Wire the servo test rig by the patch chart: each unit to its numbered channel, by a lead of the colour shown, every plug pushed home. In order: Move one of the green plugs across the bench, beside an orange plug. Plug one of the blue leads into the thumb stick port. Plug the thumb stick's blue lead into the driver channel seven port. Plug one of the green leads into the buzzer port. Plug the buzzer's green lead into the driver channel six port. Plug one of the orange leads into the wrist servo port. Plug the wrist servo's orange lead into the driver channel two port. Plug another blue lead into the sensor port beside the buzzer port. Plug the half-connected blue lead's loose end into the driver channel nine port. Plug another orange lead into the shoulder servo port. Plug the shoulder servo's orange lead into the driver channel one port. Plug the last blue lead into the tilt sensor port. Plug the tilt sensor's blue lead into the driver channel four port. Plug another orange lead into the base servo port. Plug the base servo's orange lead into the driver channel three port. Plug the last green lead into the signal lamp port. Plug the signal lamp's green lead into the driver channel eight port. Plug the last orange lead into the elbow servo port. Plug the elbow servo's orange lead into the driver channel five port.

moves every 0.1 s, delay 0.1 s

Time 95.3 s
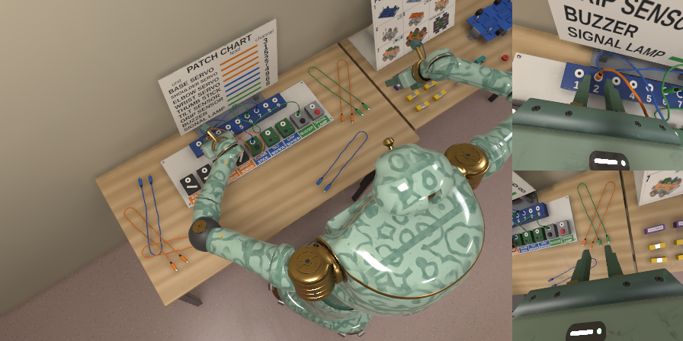C570 R611795438464589527584519551026e696747393 L460833406464575556584500555026e462776304

R469512461469518511500 L501463450
R468515461468518509500 L499465448498503499500e484474451
R468517461468518506500 L498467446497505499500e487471447
R469519461468517504500e481509518 L497470445496507499500
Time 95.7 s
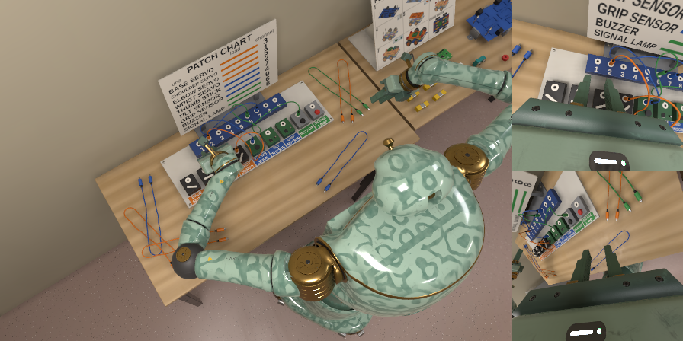C570 R597801422454588497588547511026e690751400 L460817385466576556586501552026e455765283

R469520461468516502500e479510518 L496472444496508499500
R469522461468515500500e477515518 L495472443496509499500
R470526461469514498500 L495475442495511499500
R470528463470513496500 L494477442495512499500
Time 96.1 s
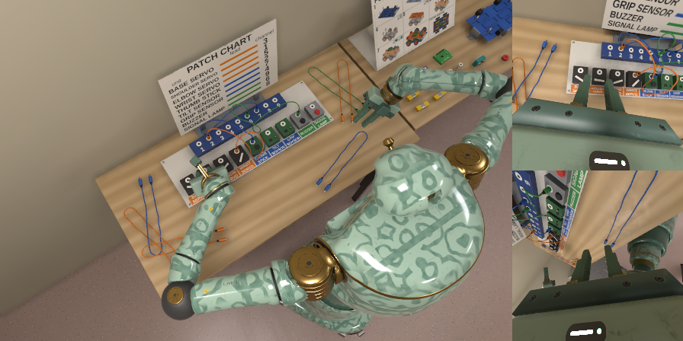C570 R583810405448579468585543468026e680757408 L458805361473579555591502541026e457754257

R470529463471511495500 L494478442496512498500
R471532463474509494500 L494480441496512498500
R472535464476508493500 L493480440496513499500
R475537467480507494500 L493482440496514499500
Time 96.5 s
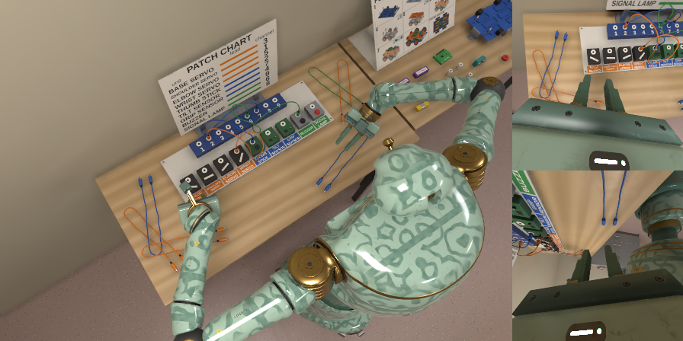C570 R570823390448565446580516442026e667769413 L455796336484582554597503523026e470743231

R479537472486505496500 L493484440496514498500e542488459
R484534478492502497500 L493486439497514498500e542494465
R489527486497501499500 L492487438497514498500e539497471
R494518492 L492489440497513498500e534498478
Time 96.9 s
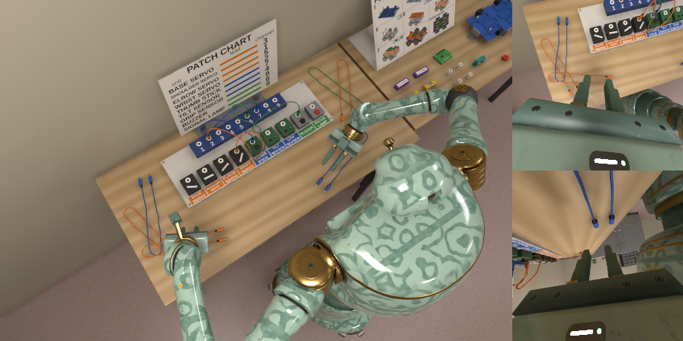C570 R562838379448557436577499436026e657780413 L452790310496585552600502503026e488740215

R499508497 L493492444498512498500e528500484
L494495453499509499500
L495497464499505499500
L497498477
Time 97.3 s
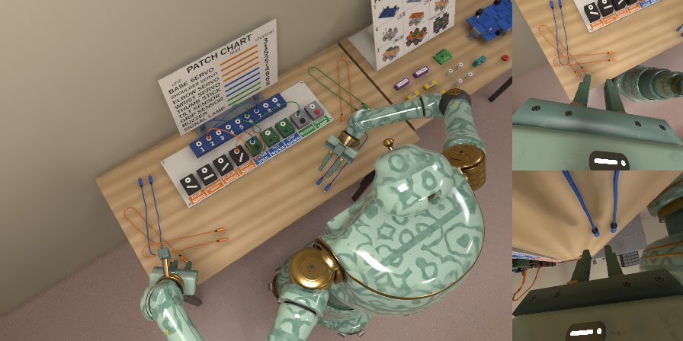C570 R561841378447557437577500436026e656782413 L449787288505586550599501488026e498740210

L498499490
hold
hold
R500500500
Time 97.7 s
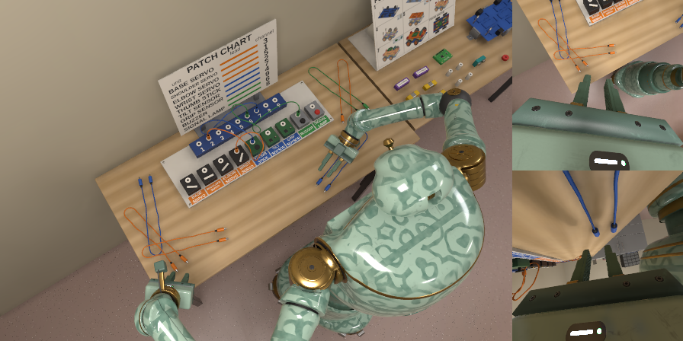C570 R561841378447557437577500436026e656782413 L449787284506586550599500488026e499739209

hold
hold
R497506495500499500500
R495513491
R495519491501499500500
